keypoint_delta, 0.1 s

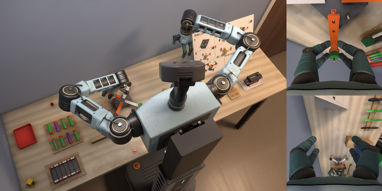R 247 1207 958, 0 100 0, 44 0 -90, 85, tips 19 -51 131, 19 50 131, -19 51 131, -19 -50 131. L -161 1399 783, -39 91 15, -35 0 -94, 10, tips 19 13 130, 19 -14 131, -19 -19 131, -19 19 131. Base. Camera 1477, 3 88 48, 100 -3 0

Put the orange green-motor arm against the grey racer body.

R500500500502500496498500504t500500500i500501500m500500500r500500500 L500509501504501510497501491t500489495i500518491m500519493r500481493 B500500500
